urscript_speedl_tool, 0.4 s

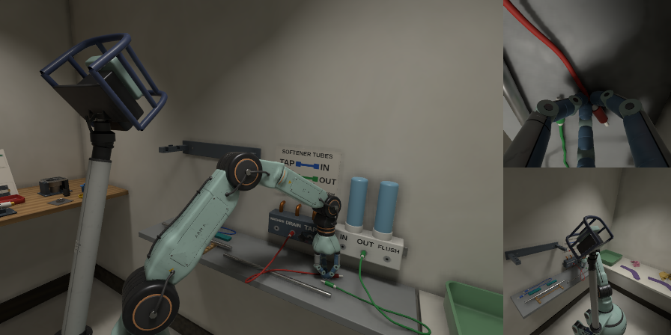R 282 525 780, 8 100 -5, 89 -5 44, 2, tips 0 -8 147, 11 7 147, -6 1 147. Base. Camera 542, 1 19 98, 100 -4 0

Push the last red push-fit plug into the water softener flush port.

speedl(in_tool([-0.007, -0.002, -0.038, 0.00, 0.04, 0.08]), a=5)
rq_move(182)
set_thumb([0.000, 0.035, -0.030])
set_index([-0.042, -0.023, -0.049])
set_middle([0.041, -0.022, -0.052])
set_base([0.000, 0.000, 0.000])
